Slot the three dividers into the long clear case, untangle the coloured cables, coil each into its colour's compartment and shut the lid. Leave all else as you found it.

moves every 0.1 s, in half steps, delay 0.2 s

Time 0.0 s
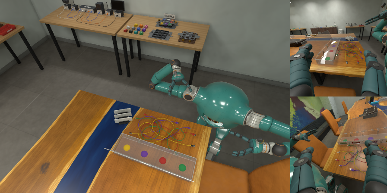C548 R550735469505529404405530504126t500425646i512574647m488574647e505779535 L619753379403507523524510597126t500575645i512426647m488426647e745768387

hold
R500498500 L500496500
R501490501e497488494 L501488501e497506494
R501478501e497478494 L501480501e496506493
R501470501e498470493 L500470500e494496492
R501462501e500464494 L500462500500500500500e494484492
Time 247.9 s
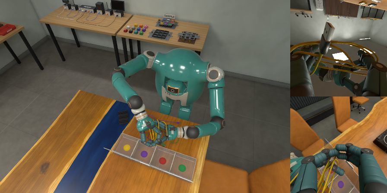C548 R500709356537561430412499453000t500493630i512501631m488502631e449686463 L497721382400493500500500400098t500559646i512443646m488443647e608761420

Lt500500499
hold
hold
hold
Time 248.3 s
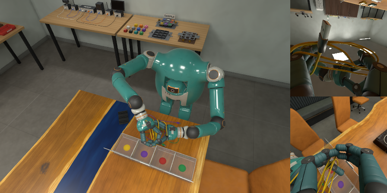C548 R500709356537561430412499453000t500493630i512501631m488502631e449686463 L497721382400493500500500400098t500558645i512443646m488443647e608761420

hold
hold
hold
hold
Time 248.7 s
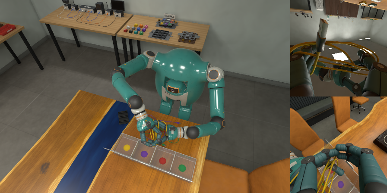C548 R500709356537561430412499453000t500493630i512501631m488502631e449686463 L497721382400493500500500400098t500558645i512443646m488443647e608761420

B500499500
B500496500
Li500500501 B500492500
B500487500
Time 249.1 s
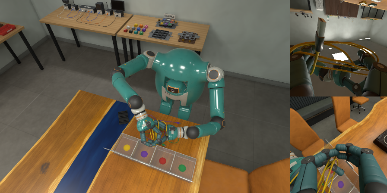C548 R500709356537561430412499453000t500493630i512501631m488502631e448686464 L496721382400493500500500400098t500558645i512443646m488443647e607761420

Lt500500501 B500482500
B500477500
B501474500
B501471500
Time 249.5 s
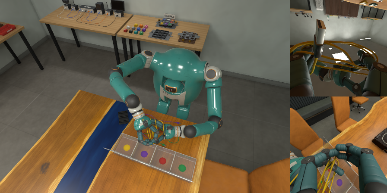C548 R494709358537561430412499453000t500493630i512501631m488502631e441686466 L491721384400493500500500400098t500558646i512443647m488443647e601761423

Lt500500499i500501499 B500469500
B500466499
R500496500500500500500 Li500500499 B500465499
B501464500
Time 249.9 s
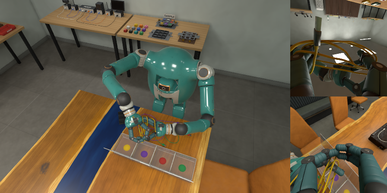C548 R481709363537561430412499453000t500493630i512501631m488502631e428686471 L478721389400493500500500400097t500558646i512444647m488443647e588761427

Lm500494498 B501463500
L500502500i500499500 B500463500
R499498499 B500464500
Lt500501501 B500466500
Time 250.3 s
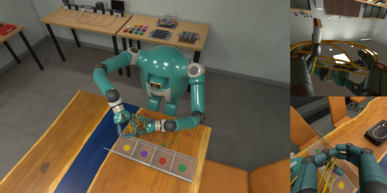C548 R466709369537562431412499453000t500493630i512501631m488502631e413686477 L463721395400493500500500400097t500558645i512444646m488443646e572761433

Li500499500m500495499 B501469500
B501471500
B500474500
B500477499
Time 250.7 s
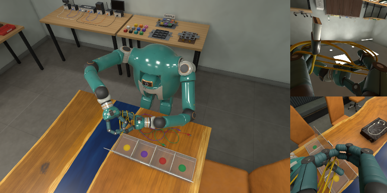C548 R452709374537562430412499453000t500493630i512501631m488502631e400686482 L449721400400493500500500400098t500558646i512443646m488443646e559761438

Lm500495500 B500481499
Lt500500499 B500485500
B500490500
B500495500
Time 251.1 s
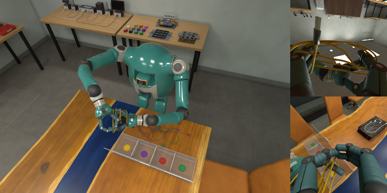C548 R443709378537562430412499453000t500493630i512501631m488502631e392686486 L440721404400493500500500400098t500558646i512443646m488443647e551761442

hold
Lm500496499
hold
hold
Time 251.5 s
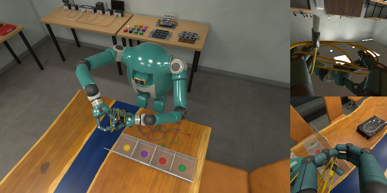C548 R441709379537562430412499453000t500493630i512501631m488502631e391686486 L438721405400493500500500400098t500558645i512443646m488443647e550761442

hold
R500500500 L500500500
hold
hold
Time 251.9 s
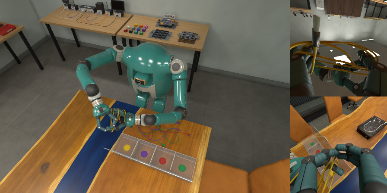C548 R441709379537562430412499453000t500493630i512501631m488502631e391686486 L438721405400493500500500400098t500558645i512443646m488443647e550761442

R500498500t500503496i500500498m500499497
R504498501t500491500i500514500m500512499 Lm500497499
Rt500482499i500522500m500522499
R504500501t500479501i500523501m500522501
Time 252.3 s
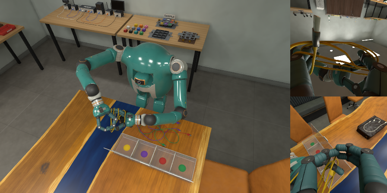C548 R441709379537561430412500453000t500492629i512503630m488504630e390686486 L438721404400493500500501400099t500558645i512443646m488441647e550761442

R504502501t500484500 Lm500499499
R506500503t500494500i500507500 Lm500501499
R504500504t500499500 Lm500501500
R503500503 Lm500502500
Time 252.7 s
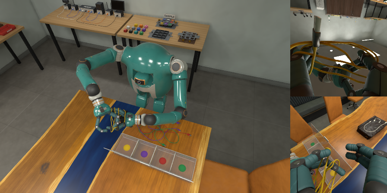C548 R442709379537561430412499453037t500471629i512525631m488525631e391686486 L438721405400493500500500400099t500558645i512443646m488440645e550761442

R503500503t500501500 Lm500502501
R504500501 Lm500502501
R503494506 Lt500501501i500500501
R500488511
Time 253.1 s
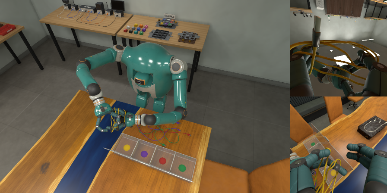C548 R443709380537561430412499453037t500472629i512526631m488526631e390686487 L438721404400493500500500400098t500558645i512443646m488442646e550761442

R495478514
R492472517 Lt500499500i500501500
R488464521 Li500498499m500501500
R486460526 Lt500496500i500501500m500504501
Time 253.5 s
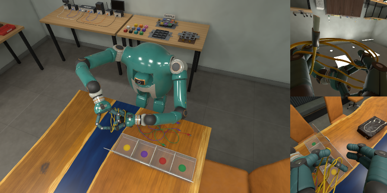C548 R442704383537561430412500453037t500473629i512526631m488526631e389684489 L438721404400493500500500400099t500559646i512443647m488443646e550761442

R490472519 Lt500493500i500504500m500507501
hold
hold
Lt500499500
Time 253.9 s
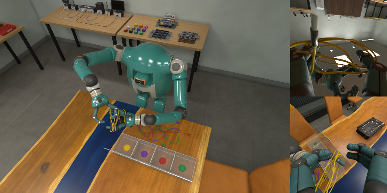C548 R440699386537561430412500453037t500473629i512526631m488526631e387681492 L438721405400493500500500400088t500553646i512446647m488448647e550761442

hold
hold
hold
Lt500501500
R496492507t500505500i500495500m500495500
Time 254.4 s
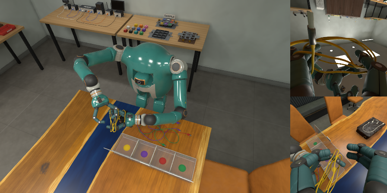C548 R441699386537561430412500453037t500473629i512526631m488526631e387681492 L438721405400493500500500400086t500552646i512447647m488449647e550761442

R486474523 Lm500500499
R475458546i500495500m500495500 L503510503500496500500
R463452567t500503500i500495500m500495500 L509532506500490497500
R453472577501498501500 L517556508501482493500
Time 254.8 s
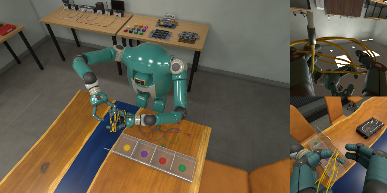C548 R438694391537561430412500453028t500477629i512522631m488522631e383679496 L438722404400493499501500400087t500552646i512447647m488450647e550762443

R450514577501494501500t500503500 L523574511501474490500
R452554570501490501500t500499500 L524586510503470489500
R453574563503490500500t500501499i500497499m500497499e449532570 L523588511503468489500e514562569
R456582560503492500500t500500499i500499500m500499500 L519586510501470490500e496566582
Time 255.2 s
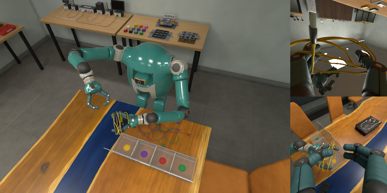C548 R428696408539562432414499450022t500479630i512518630m488518631e371681511 L443737406402500481519501402087t500552646i512447647m488450646e559769451

R457584559500492500500t500504499i500497499m500497499 L516586507503474489500e486558581
R457582559500490500500t500502500i500501500m500501500 L511582503504480484500
R456584557503490500500t500501501 L506578500508490477500
R457582556503492500500i500502501 L501570499511498474500
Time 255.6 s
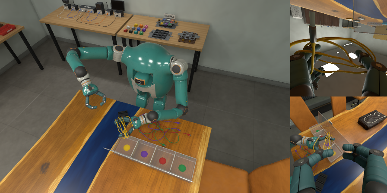C548 R418714421543562435417499444018t500481629i512516630m488516630e363688527 L447756407408510462538500408087t500552646i512447647m488450646e557782467

R458582557500492500500 L499570499511500474500
R457584559500492500500 L497570497511500474500e490500499
R457584559503492500500 L494568497511500474500
R457582559503490500500 L493560496508500477500
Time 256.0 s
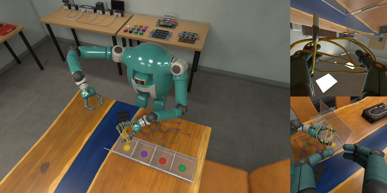C548 R408732434547563438420499440020t500481630i512518631m488518630e359694542 L447772407412530463539500408087t500552646i512447647m488450646e556782467

R457582556501490501500 L494548497507500482500
R457582556500492500500 L497532500505500489500
R458578554500492500500e501508540
R465566547501494501500e502504527 L500502500
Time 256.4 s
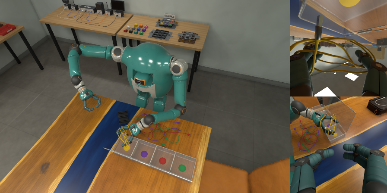C548 R399751447551564442424500434020t500481630i512518631m488518630e358698553 L446783407417543465539500408087t500552646i512447647m488450646e554781465

R476546530501496501500e500506517
R488526516e500504508
R496512507500498500500e500502503
hold
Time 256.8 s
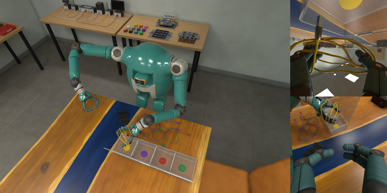C548 R394762455552564444427500432020t500481630i512518631m488518630e358699558 L446784407417544465539500408087t500552646i512447647m488450646e554781465

hold
hold
hold
hold
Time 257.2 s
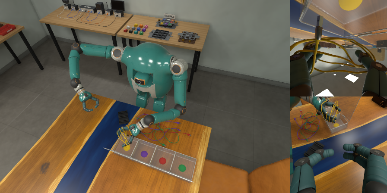C548 R393762455552564444427500432020t500481630i512518631m488518630e358699558 L446784407417544465539500408087t500552646i512447647m488450646e554781465

L504506499503498491500
L510514496507498484500
L513520496511498477500
L517526494514498469500
